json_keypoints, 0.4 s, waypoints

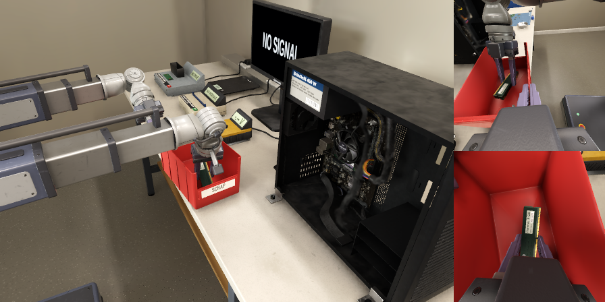R 675 -21 32, 6 39 -92, 99 -17 -1, 32. L 584 57 117, 10 -82 -56, -99 -12 -1, 3. Camera 396 -778 622, 36 77 -53, 90 -43 -1
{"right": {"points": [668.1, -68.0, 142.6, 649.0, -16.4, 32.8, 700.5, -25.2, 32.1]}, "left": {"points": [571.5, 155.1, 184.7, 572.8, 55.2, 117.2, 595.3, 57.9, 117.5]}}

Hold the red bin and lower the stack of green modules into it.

{"right": {"points": [670.9, -46.9, 135.9, 664.2, -21.4, 18.4, 684.0, -24.0, 18.5]}, "left": {"points": [571.8, 155.1, 184.9, 574.1, 55.4, 117.5, 594.0, 57.8, 117.6]}}
